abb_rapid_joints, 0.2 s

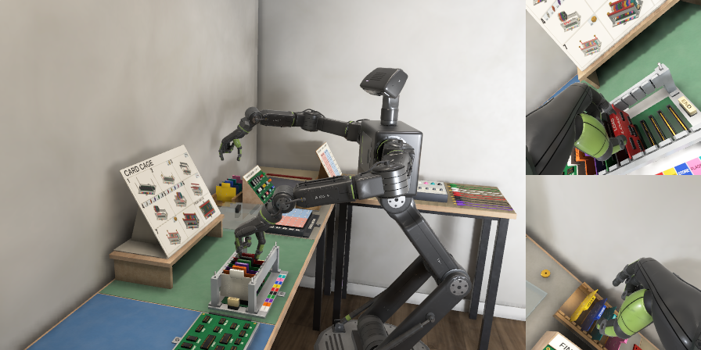R joints 95 46 -87 72 -109 66 -145, 649 -318 229, -1 0 -100, 99 -10 -1, 39, tips 15 10 124, 15 84 125, 6 44 74, -10 40 66, -22 39 59. L joints 96 75 -109 84 100 -39 -10, 531 457 110, 2 -1 -100, -97 26 -2, 20, tips 15 -22 124, 14 -70 125, 7 -45 63, -10 -43 56, -22 -42 51. Torso joints 407. Base. Camera 480 1730 702, 1 -97 -26, -100 -1 2
T_ROB_R: MoveAbsJ [95.3,46.2,-87.2,72.5,-108.9,66.4,-144.6], vmax, fine, tool0;
T_ROB_R: g_MoveTo 38.9;
T_ROB_R: Set_thumb [14.6,9.6,124.2];
T_ROB_R: Set_index [14.6,83.6,125.0];
T_ROB_R: Set_middle [6.1,43.6,73.8];
T_ROB_R: Set_ring [-9.6,40.5,66.0];
T_ROB_R: Set_little [-21.7,39.5,59.2];
T_ROB_L: MoveAbsJ [96.1,74.7,-109.3,83.7,99.5,-38.8,-10.2], vmax, fine, tool0;
T_ROB_L: g_MoveTo 20.5;
T_ROB_L: Set_thumb [14.7,-22.4,123.7];
T_ROB_L: Set_index [14.3,-70.3,125.1];
T_ROB_L: Set_middle [6.5,-45.4,62.8];
T_ROB_L: Set_ring [-10.1,-43.3,56.1];
T_ROB_L: Set_little [-21.9,-42.1,50.7];
Set_torso [407.3];
Set_base [0.0,0.0,0.0];

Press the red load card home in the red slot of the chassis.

T_ROB_R: MoveAbsJ [95.2,45.8,-87.2,71.9,-108.8,66.4,-144.8], vmax, fine, tool0;
T_ROB_R: g_MoveTo 39.2;
T_ROB_R: Set_thumb [14.3,9.2,124.2];
T_ROB_R: Set_index [14.7,84.1,125.0];
T_ROB_R: Set_middle [6.0,43.6,73.9];
T_ROB_R: Set_ring [-9.6,40.5,66.1];
T_ROB_R: Set_little [-21.3,39.4,58.6];
T_ROB_L: MoveAbsJ [94.2,74.1,-109.5,82.7,100.0,-37.0,-10.9], vmax, fine, tool0;
T_ROB_L: g_MoveTo 5.7;
T_ROB_L: Set_thumb [18.8,-57.9,110.6];
T_ROB_L: Set_index [21.4,-33.6,109.2];
T_ROB_L: Set_middle [6.6,-45.4,62.7];
T_ROB_L: Set_ring [-10.2,-43.5,56.0];
T_ROB_L: Set_little [-21.5,-42.1,50.6];
Set_base [-0.1,-0.1,0.0];
